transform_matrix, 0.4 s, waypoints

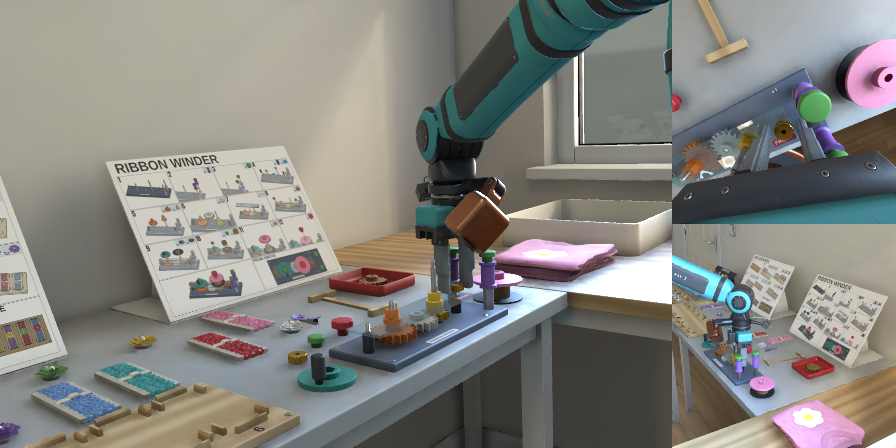R 571 -295 59, 0 0 -100, -15 -99 0, 35. Camera -60 538 311, 72 -68 -15, -69 -72 -6
matrix: 0.989 -0.147 -0.001 0.571 -0.147 -0.989 -0.001 -0.295 -0.001 0.001 -1.000 0.059; gripper: 0.035

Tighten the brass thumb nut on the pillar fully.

matrix: 0.999 0.052 -0.002 0.572 0.052 -0.999 0.000 -0.295 -0.002 0.000 -1.000 0.059
